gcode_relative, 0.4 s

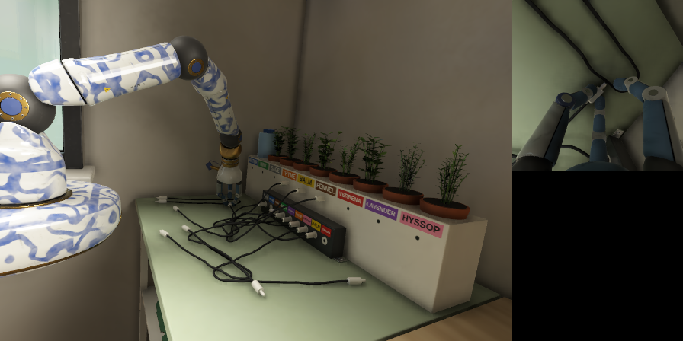R 595 292 22, 14 27 -95, 98 8 17, 25, tips 0 -10 150, 31 18 147, -11 11 152. Base. Camera 214 -677 321, 44 88 -17, 90 -43 8

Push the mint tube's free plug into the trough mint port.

G91 G1 X-1.4 Y-4.0 Z0.0 A-0.2 B-0.2 C0.7 S9.5
